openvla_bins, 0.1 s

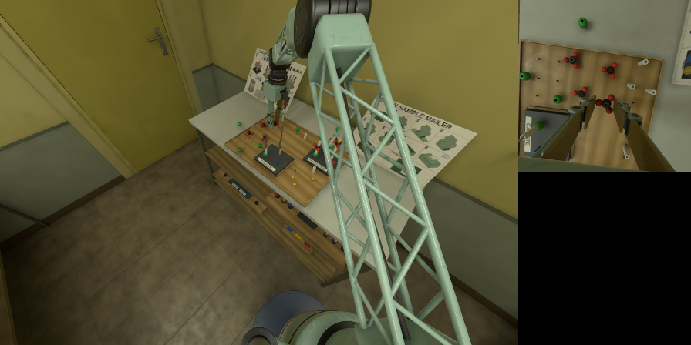R 87 -295 1080, 0 59 81, 70 -57 42, 45. Base. Camera 784, 0 -60 -80

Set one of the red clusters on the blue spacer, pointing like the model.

128 121 110 129 132 133 61 128 128 128
